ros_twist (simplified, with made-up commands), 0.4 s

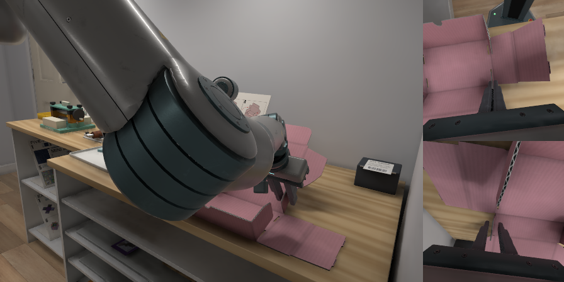R 649 -285 52, 60 23 -76, -34 94 1, 26. L 565 -69 49, -15 -5 -99, -34 94 0, 2. Base. Camera 104 -730 375, 55 80 -26, 83 -56 4

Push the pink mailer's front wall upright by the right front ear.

right_twist: {linear: {x: -0.064, y: -0.035, z: 0.100}, angular: {x: -0.22, y: 0.11, z: 0.46}}
right_gripper: {position: 0.026}
left_twist: {linear: {x: 0.000, y: 0.000, z: 0.000}, angular: {x: 0.00, y: 0.00, z: 0.00}}
left_gripper: {position: 0.000}
cmd_vel: {linear: {x: 0.000, y: 0.000}, angular: {z: 0.000}}
